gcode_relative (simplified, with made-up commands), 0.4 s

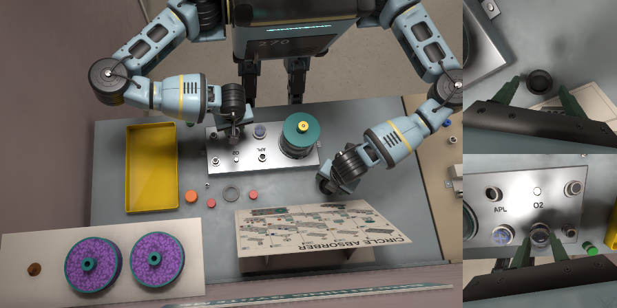R 321 -191 95, 0 0 -100, 18 -98 0, 37. L 508 105 35, -1 1 -100, 64 77 0, 78. Base. Camera 736 -205 1133, -31 0 -95, 7 100 -2

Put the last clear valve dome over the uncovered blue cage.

T1 G91 G1 X-0.1 Y-0.6 Z-3.4 A0.0 B0.0 C0.0 S27.9
